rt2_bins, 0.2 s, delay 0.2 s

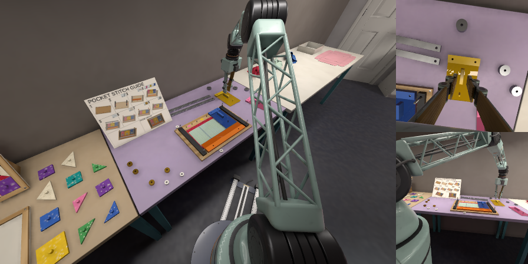R 1015 -273 78, 0 0 -100, 41 -91 0, 32. Base. Head -13 48. Camera 56 192 705, 66 -15 -74, -23 -97 0

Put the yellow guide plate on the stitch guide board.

0 128 128 118 128 128 128 208 128 128 128 128 128
